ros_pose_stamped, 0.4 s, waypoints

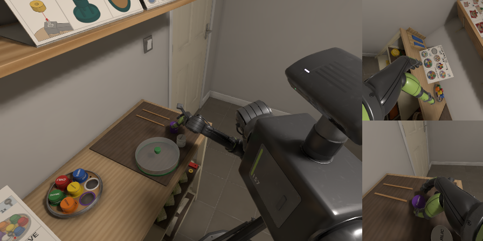R 217 -573 76, 54 -44 -72, -64 -77 0, 54, tips 15 12 124, 24 81 126, 6 81 125, -10 40 66, -22 39 59. L 391 306 300, 45 -89 -9, -84 -45 30, 96, tips 15 12 123, 21 -106 124, 4 -106 125, -13 -107 122, -28 -104 102. Base. Camera 404 241 795, -19 -74 -64, -98 21 4
right_pose: {position: {x: 0.2175, y: -0.5730, z: 0.0759}, orientation: {x: 0.871, y: -0.315, z: 0.354, w: 0.127}}
right_gripper: {position: 0.0543}
right_thumb: {thumb_x: 0.0152, thumb_y: 0.0121, thumb_z: 0.1244}
right_index: {index_x: 0.0235, index_y: 0.0814, index_z: 0.1257}
right_middle: {middle_x: 0.0063, middle_y: 0.0813, middle_z: 0.1255}
right_ring: {ring_x: -0.0101, ring_y: 0.0404, ring_z: 0.0658}
right_little: {little_x: -0.0217, little_y: 0.0394, little_z: 0.0591}
left_pose: {position: {x: 0.3910, y: 0.3063, z: 0.2996}, orientation: {x: 0.681, y: -0.287, z: 0.513, w: 0.437}}
left_gripper: {position: 0.0960}
left_thumb: {thumb_x: 0.0150, thumb_y: 0.0120, thumb_z: 0.1231}
left_index: {index_x: 0.0211, index_y: -0.1056, index_z: 0.1242}
left_middle: {middle_x: 0.0040, middle_y: -0.1062, middle_z: 0.1253}
left_ring: {ring_x: -0.0126, ring_y: -0.1069, ring_z: 0.1215}
left_little: {little_x: -0.0282, little_y: -0.1044, little_z: 0.1022}
base: {forward: 0.0000, left: 0.0000, turn_left: 0.000}

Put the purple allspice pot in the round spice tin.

right_pose: {position: {x: 0.2243, y: -0.5796, z: 0.0518}, orientation: {x: 0.871, y: -0.315, z: 0.354, w: 0.128}}
right_gripper: {position: 0.0545}
right_middle: {middle_x: 0.0063, middle_y: 0.0812, middle_z: 0.1255}
right_ring: {ring_x: -0.0101, ring_y: 0.0404, ring_z: 0.0640}
right_little: {little_x: -0.0214, little_y: 0.0394, little_z: 0.0585}
left_pose: {position: {x: 0.3913, y: 0.3061, z: 0.2995}, orientation: {x: 0.682, y: -0.287, z: 0.512, w: 0.437}}
base: {forward: 0.0001, left: 0.0000, turn_left: 0.001}
